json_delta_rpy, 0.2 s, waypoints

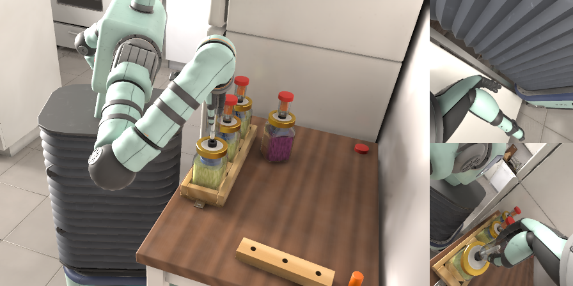R 262 -364 1038, 1 1 -100, 28 96 1, 27, tips 13 18 105, 18 58 105, 3 57 105. L 52 285 513, 0 0 -100, -65 76 0, 81, tips 13 10 103, 18 -89 104, 3 -89 105. Base. Camera 183 -1212 1521, 9 83 -55, 100 -5 8

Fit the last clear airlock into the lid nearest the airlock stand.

{"right": {"position": {"x": 0.2, "y": 0.3, "z": -7.5}, "grip": 0.15, "thumb": {"thumb_x": 1.0, "thumb_y": 14.8, "thumb_z": -3.2}, "index": {"index_x": -0.5, "index_y": -9.7, "index_z": -2.7}, "middle": {"middle_x": 0.2, "middle_y": -4.7, "middle_z": -0.9}}, "left": {"position": {"x": 0.1, "y": -0.1, "z": 0.1}}, "base": {"forward": 0.1, "left": 0.1, "turn_left": 0.0}}
